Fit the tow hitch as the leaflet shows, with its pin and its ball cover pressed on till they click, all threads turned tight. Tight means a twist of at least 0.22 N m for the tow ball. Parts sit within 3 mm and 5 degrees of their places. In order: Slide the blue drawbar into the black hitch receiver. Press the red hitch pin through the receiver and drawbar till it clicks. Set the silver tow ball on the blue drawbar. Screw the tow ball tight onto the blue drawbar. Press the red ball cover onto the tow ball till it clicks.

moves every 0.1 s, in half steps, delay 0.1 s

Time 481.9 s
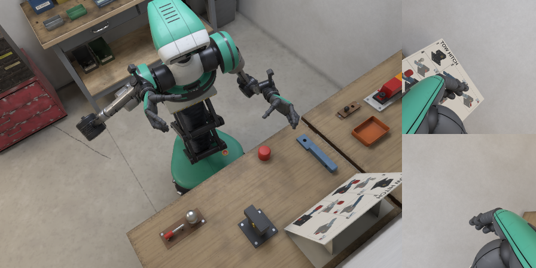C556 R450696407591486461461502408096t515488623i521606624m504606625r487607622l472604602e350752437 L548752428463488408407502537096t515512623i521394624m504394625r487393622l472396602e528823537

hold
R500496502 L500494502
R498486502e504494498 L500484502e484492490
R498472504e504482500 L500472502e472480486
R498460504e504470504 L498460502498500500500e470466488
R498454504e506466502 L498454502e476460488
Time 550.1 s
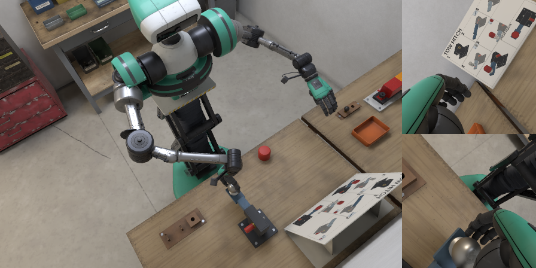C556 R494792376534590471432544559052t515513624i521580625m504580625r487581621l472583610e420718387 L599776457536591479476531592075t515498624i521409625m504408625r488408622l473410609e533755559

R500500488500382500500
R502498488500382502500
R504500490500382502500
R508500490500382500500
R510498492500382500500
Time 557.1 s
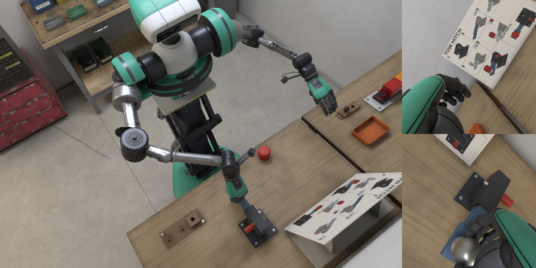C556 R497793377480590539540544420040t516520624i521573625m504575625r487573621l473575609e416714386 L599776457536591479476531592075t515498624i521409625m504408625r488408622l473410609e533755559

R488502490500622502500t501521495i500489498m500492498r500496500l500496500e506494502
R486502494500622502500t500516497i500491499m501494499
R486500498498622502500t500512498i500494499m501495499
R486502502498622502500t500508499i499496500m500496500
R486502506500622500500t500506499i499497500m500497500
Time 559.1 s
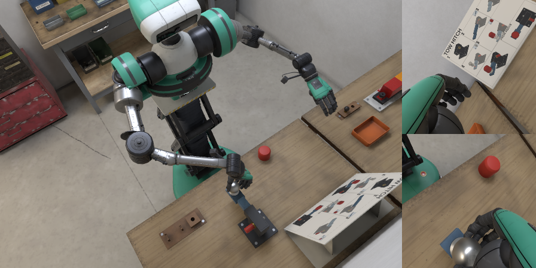C556 R496793378466590472569544557042t517517624i521573625m504574625r487569621l473571609e419721387 L599776457536591479476531592075t515498624i521409625m504408625r488408622l473410609e533755559

R508500492498594500500t501500500i500501500m500501500r500501500l500501500
R504500496500544500500t501499500i500502500m500502500r500502500l500502500
Rt501499500i500503500m500503500r500503500l500503500
Rt501499500i500503500m500503500r500504500l500504500
R500500500498500500500t500497500i500505500m500504500r500509500l500508500
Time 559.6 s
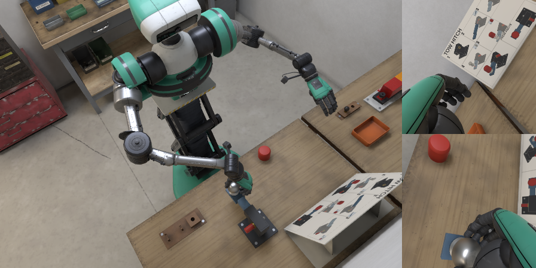C556 R497793378456590493589544514047t516514625i521576625m504577625r487571621l473573609e418720387 L599776457536591479476531592075t515498624i521409625m504408625r488408622l473410609e533755559

Rt499498499r500508500l500508500
Rr500506500l500506500
R498498502500474500500t499501500l500503500
R494498504500428500500
R492500508502394500500
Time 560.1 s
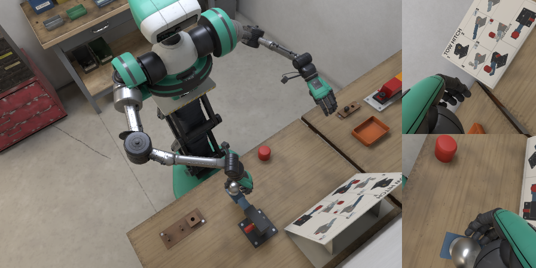C556 R497793378458590486585544527053t516513624i521580625m504580625r487580621l472583609e418720387 L599776457536591479476531592075t515498624i521409625m504408625r488408622l473410609e533755559

R490500508502384500500
R490500504500384500500e510496502
R488500500500384500500
R488500498502384500500
R490500498502384500500
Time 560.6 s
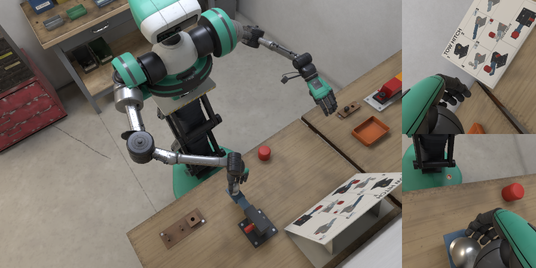C556 R495793377492590456516544588052t516513625i521580625m504580625r487580621l472583609e420720387 L599776457536591479476531592075t515498624i521409625m504408625r488408622l473410609e533756559

R492500496500384500500
R492498492500384500500
R494498490500384500500
R496500488500384500500
R498500488500384500500
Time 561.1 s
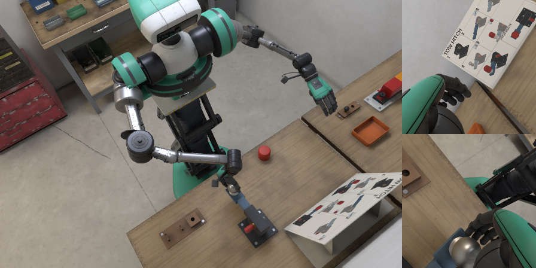C556 R495793376536590473429545555052t516513625i521580625m504580625r487580621l472583609e420719387 L599776457536591479476531592075t515498624i521409625m504408625r488408622l473410609e533756559

R500500488500384502500
R502500488500384500500
R506500490502384500500e494482498
R508500492500384500500
R510498494500384500500
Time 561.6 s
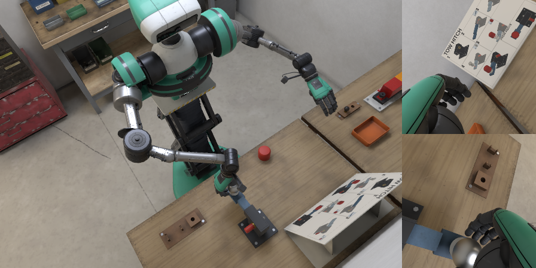C556 R496793375540590519419544462052t516513625i521580625m504580625r487580621l472583609e418716386 L599775457536591479476531592075t515498624i521409625m504408625r488408622l473410609e533755559

R508500496500384500500
R510498498500384500500
R510500500500384500500t499505500i500495500m500495500r500495500l500495500
R512500502500384500500
R510498504500384500500t500501500i500495500m500495500r500495500l500495500
